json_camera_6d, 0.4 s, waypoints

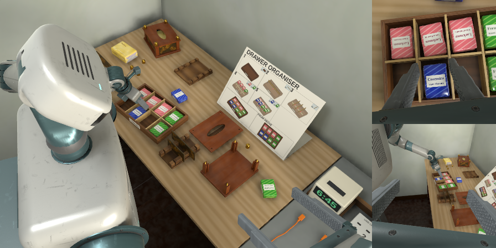R 170 166 669, -50 -41 77, 87 -28 41, 128. L -205 -94 1529, 26 33 91, 75 52 -40, 57. Base. Camera 1205, 0 -63 -78
{"right": {"position": [0.170, 0.166, 0.669], "rotation": [-0.050, -0.866, -0.497, 0.867, -0.284, 0.409], "gripper": 0.128}, "left": {"position": [-0.205, -0.094, 1.529], "rotation": [0.608, -0.787, 0.107, 0.750, 0.525, -0.403], "gripper": 0.057}, "base": [0.000, 0.000, 0.000]}

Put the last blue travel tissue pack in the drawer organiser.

{"right": {"position": [0.170, 0.166, 0.668], "rotation": [-0.049, -0.866, -0.498, 0.867, -0.284, 0.408], "gripper": 0.128}, "left": {"position": [-0.154, -0.130, 1.534], "rotation": [0.325, -0.941, 0.092, 0.938, 0.308, -0.159], "gripper": 0.063}, "base": [0.000, 0.000, 0.000]}
